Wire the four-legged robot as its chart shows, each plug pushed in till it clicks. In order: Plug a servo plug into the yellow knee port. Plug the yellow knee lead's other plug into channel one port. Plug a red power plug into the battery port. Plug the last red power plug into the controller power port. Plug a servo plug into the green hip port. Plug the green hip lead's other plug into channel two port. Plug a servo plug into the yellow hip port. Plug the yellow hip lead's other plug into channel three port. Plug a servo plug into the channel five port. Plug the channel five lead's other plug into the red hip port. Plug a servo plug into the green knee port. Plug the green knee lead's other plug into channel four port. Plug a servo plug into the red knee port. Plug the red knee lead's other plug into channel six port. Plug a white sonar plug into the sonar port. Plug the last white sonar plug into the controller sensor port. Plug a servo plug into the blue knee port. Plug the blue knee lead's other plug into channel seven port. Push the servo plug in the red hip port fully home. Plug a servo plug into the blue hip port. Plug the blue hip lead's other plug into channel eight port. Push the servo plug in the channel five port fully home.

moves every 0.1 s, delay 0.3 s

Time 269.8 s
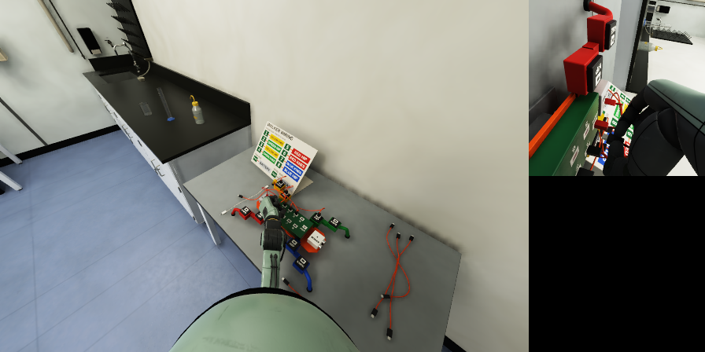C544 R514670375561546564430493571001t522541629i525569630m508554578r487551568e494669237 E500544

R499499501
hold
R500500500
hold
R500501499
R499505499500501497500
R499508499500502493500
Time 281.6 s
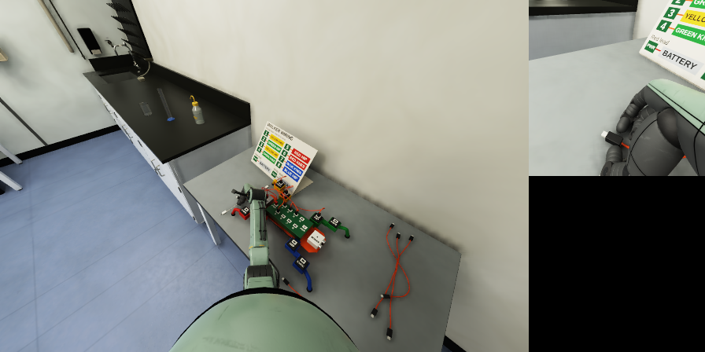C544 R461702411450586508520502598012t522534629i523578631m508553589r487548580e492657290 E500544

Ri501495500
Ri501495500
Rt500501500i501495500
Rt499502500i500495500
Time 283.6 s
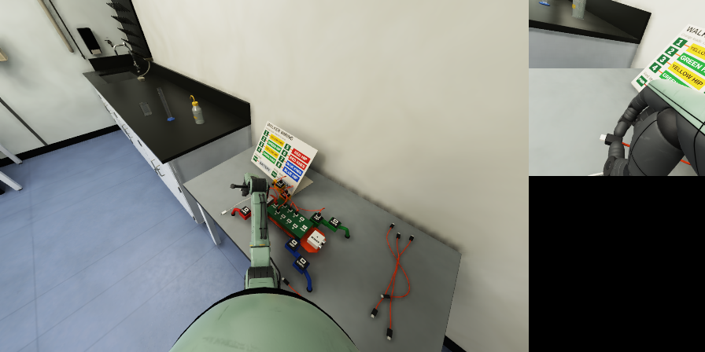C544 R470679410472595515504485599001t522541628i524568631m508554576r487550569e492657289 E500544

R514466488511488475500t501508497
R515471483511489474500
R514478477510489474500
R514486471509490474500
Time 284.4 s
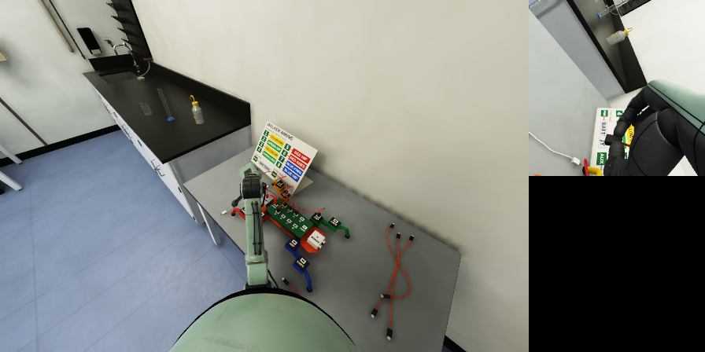C544 R485653397533582547452472583001t522541628i525567631m508554576r487552568e491662280 E500544

R510521462506495477500
R510527466505496482500
R508530476503498489500
R504530489
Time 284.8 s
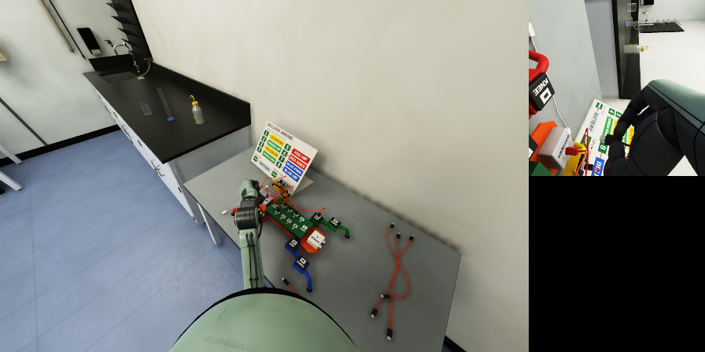C544 R490656380555558560434485574001t521541628i525567631m508554576r487552568e492668256 E500544

R501523498500500499500
R500511500t502506498i501494497
Rt502505498i501495497r500500499
Rt501503499i500496498m500500501r500499500
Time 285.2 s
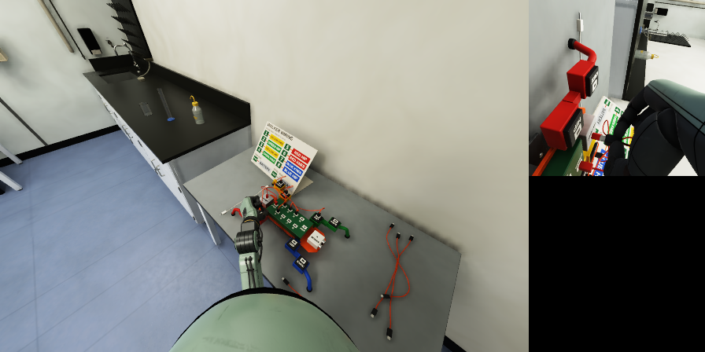C544 R493669372561547564431492572001t521541628i525567631m508554576r487552568e495669237 E500544

Rr500499501
R500500501
Rt501504499m500499501
R500504501499501500500
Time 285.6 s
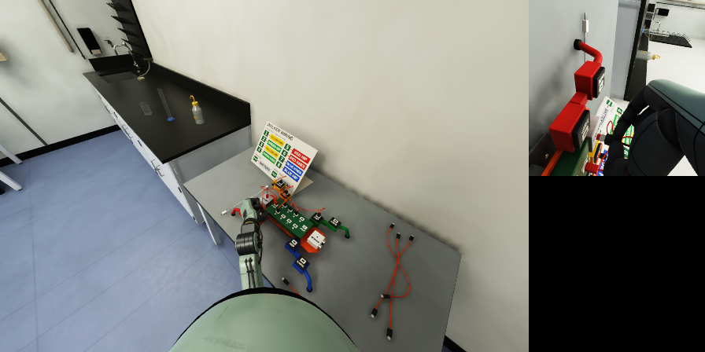C544 R493670372561547564431492572001t522540628i525567631m508554576r487552567e495669235 E500544

R499510501499503499500
R499512501499503499500
R500510501
R500506500
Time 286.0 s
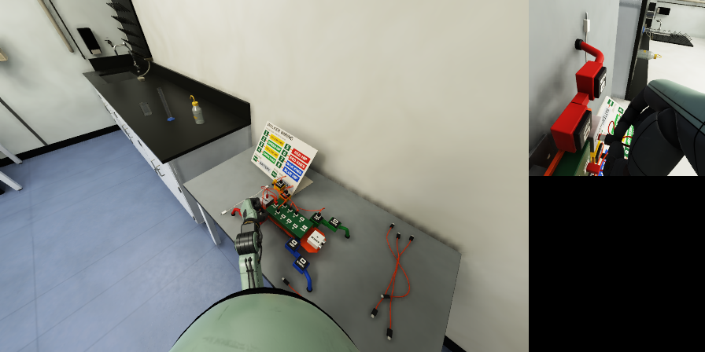C544 R493671372562548563432493573001t522540629i524567631m508553577r487551568e495669236 E500544

R500504499
R500503500
R500503500
R500503500
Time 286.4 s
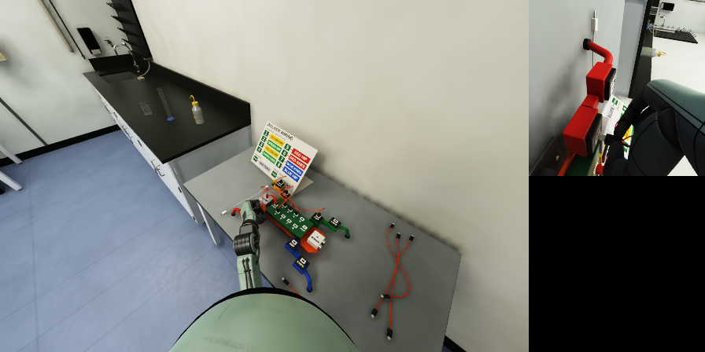C544 R493675372563548561433494574001t522540629i524567631m508553577r487551568e495669236 E500544

R500503500
Rt501505498i501495497
Rm500501500
Rt501506498i501494497m500501499r500500499
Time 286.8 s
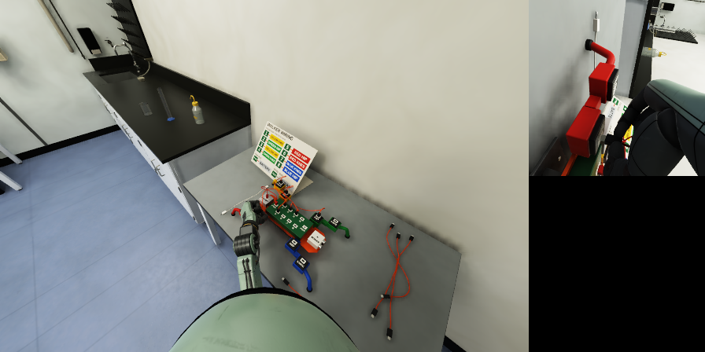C544 R493676373563548561433494574001t522540629i524567631m508553577r487551568e495669235 E500544

Rt502507497i502493496
Rt502508497i502492496
R501499500
R500494500
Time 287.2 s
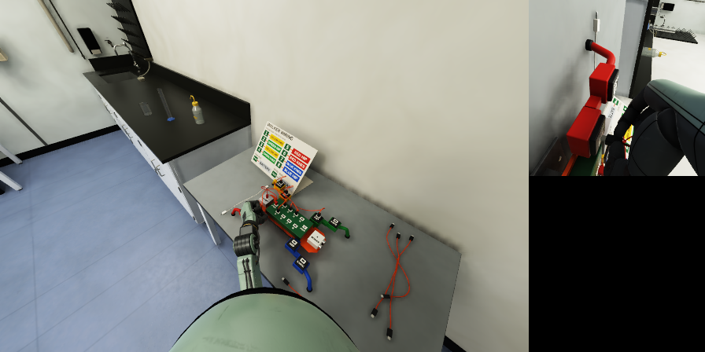C544 R493676373563548561433494574001t521540628i524567631m508554577r487551568e495669235 E500544

R500490500t501506498i500493496r500501500
R500489500t501504499i500496498m500500499
R500493500t501503499m500499500
Rm500500501r500499501
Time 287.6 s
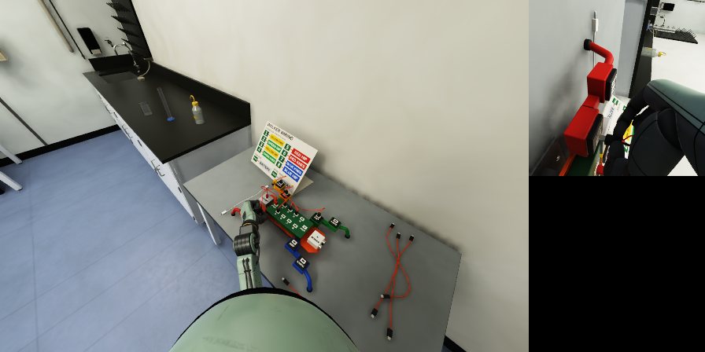C544 R493675372563548561433494574001t522541628i525567631m508554576r487551568e495669235 E500544

R500499500
Rm500500501
hold
R500501500
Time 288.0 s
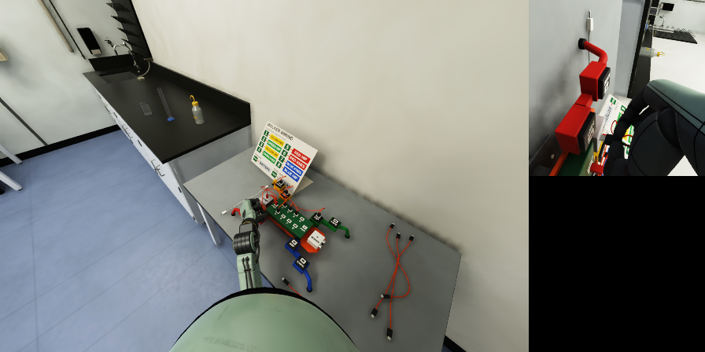C544 R493672372563548561433494574001t522540628i525568631m508554576r487551568e495669236 E500544

R500503500501501500500
R500505500
R500506499
R500506499
R500505500
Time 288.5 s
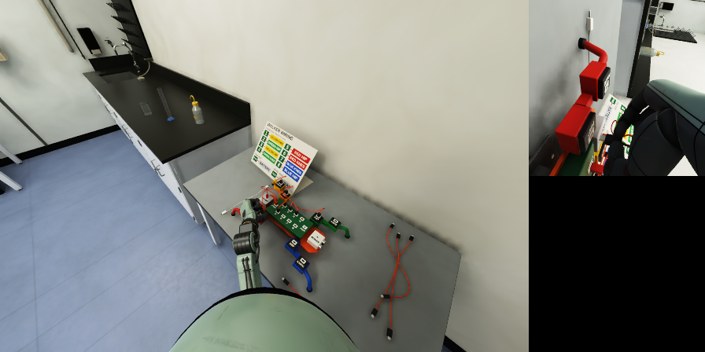C544 R493673372564547561434493574001t522540628i525568631m508554577r487551568e495669236 E500544

R500504500
R500503500
R500502500
R500502500
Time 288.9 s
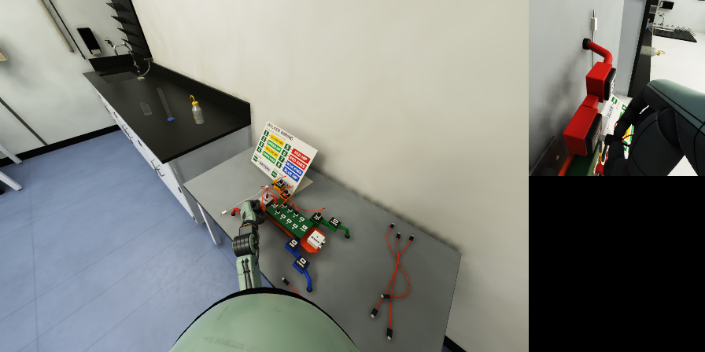C544 R493675372564547561434493575001t522540628i525568631m508554577r487551568e495669235 E500544

R500502500
hold
Rt501504499m500500501r500500501
Rt502505498i501495497m499500500
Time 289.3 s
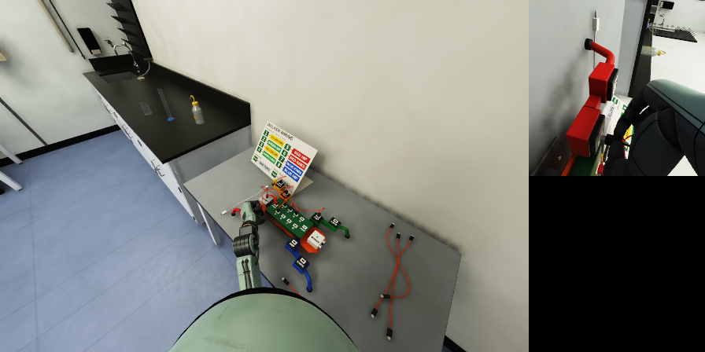C544 R493676372564547561434493575001t522540628i525568631m508554577r487551568e495669235 E500544

Rt502506498i501494497m500500499r500500499
R501502500t502510496i502490495r500500499
R501504501t502514494i502487492
R500506501t502515493i502486491
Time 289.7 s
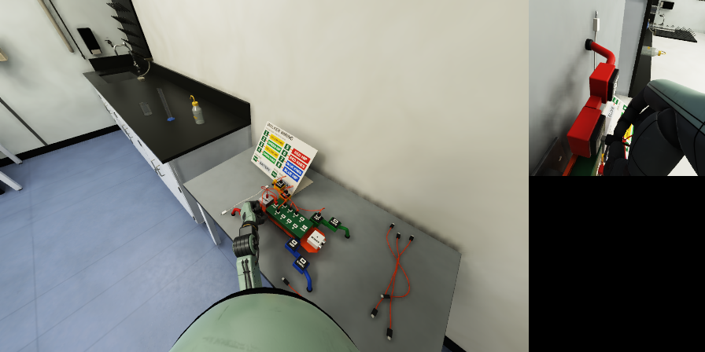C544 R493676372564547561434493575001t522540628i525568631m508554578r487551569e495669235 E500544

R501507500r500501499
R501508500
R502509500t504513494i497486492
R502508500
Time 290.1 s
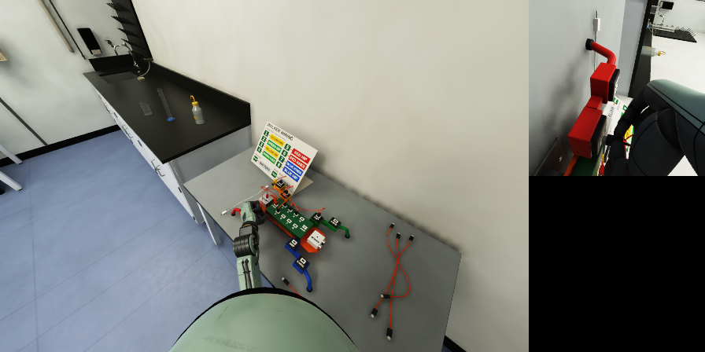C544 R493677373564547561434493574000t521541628i525568631m508554576r487551568e496669235 E500544

hold
Rt507513494i497486491
hold
hold
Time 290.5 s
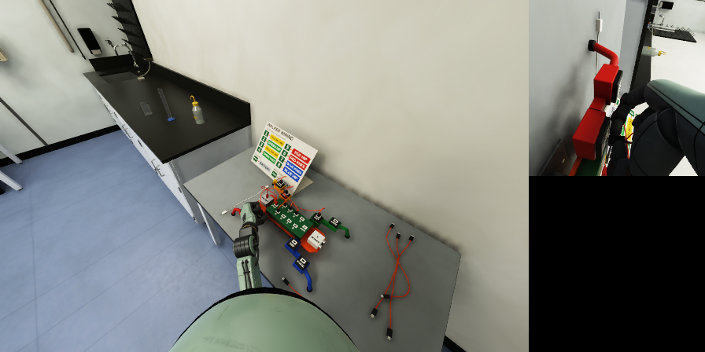C544 R493678373564547561434493575000t519542628i531567631m508554576r487552567e496669235 E500544

hold
Rt506515493i502486492m500501499
hold
hold
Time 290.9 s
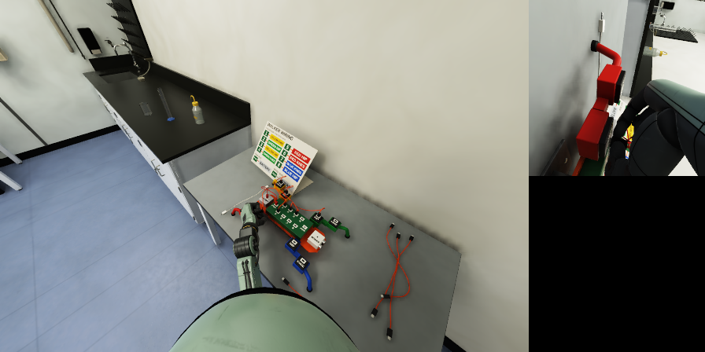C544 R493679372564547561434493574000t521541628i525567631m508554576r487552567e496669234 E500544

Ri497486491
R501505500
R502505501
R502505502t504514493i500487492
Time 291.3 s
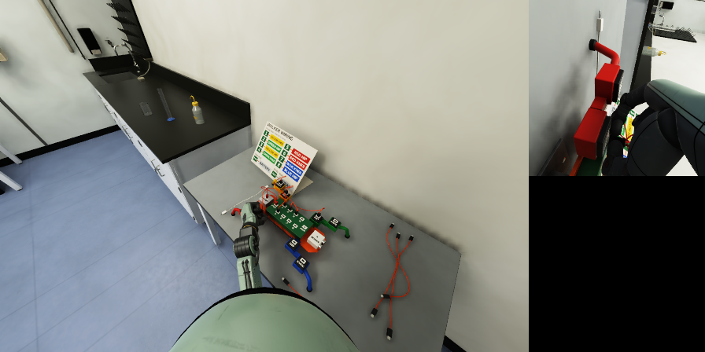C544 R493678373564547561434493574000t524541629i531566631m508555576r487552567e496669235 E500544

R502505502
R502506503t504514493i501488493
hold
hold
